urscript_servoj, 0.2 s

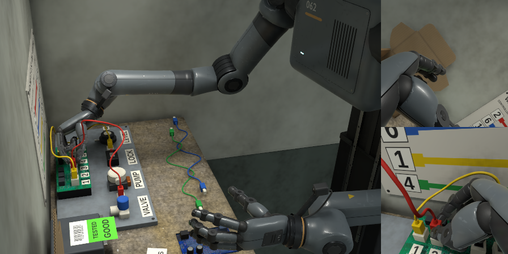R joints 15 21 10 76 58 -55 3, 639 -326 91, 14 64 -76, 98 -18 3, 0, tips 23 35 124, 25 59 125, 6 43 67, -13 40 59. L joints -30 30 -26 119 19 16 84, 446 138 218, 47 -88 8, -88 -47 -4, 96, tips 17 13 122, 29 -106 123, 6 -107 125, -18 -107 121. Torso joints 791. Base. Camera 788 773 788, -36 -80 -49, -92 40 2
servoj([0.2627, 0.3727, 0.1785, 1.3236, 1.0042, -0.9637, 0.0445]) # right
rq_move(255) # right
set_thumb([0.023, 0.035, 0.124]) # right
set_index([0.025, 0.059, 0.125]) # right
set_middle([0.006, 0.043, 0.067]) # right
set_ring([-0.013, 0.040, 0.059]) # right
servoj([-0.5175, 0.5160, -0.4553, 2.0811, 0.3392, 0.2751, 1.4630]) # left
rq_move(0) # left
set_thumb([0.017, 0.013, 0.122]) # left
set_index([0.029, -0.106, 0.123]) # left
set_middle([0.006, -0.107, 0.125]) # left
set_ring([-0.018, -0.107, 0.121]) # left
set_torso([0.791])
set_base([0.000, 0.000, 0.0000])

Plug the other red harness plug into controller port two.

servoj([0.2667, 0.3700, 0.1759, 1.3066, 1.0063, -0.9565, 0.0344]) # right
set_thumb([0.029, 0.065, 0.110]) # right
set_index([0.023, 0.031, 0.110]) # right
servoj([-0.5149, 0.5148, -0.4553, 2.0793, 0.3397, 0.2732, 1.4631]) # left
set_base([0.000, 0.000, 0.0002])
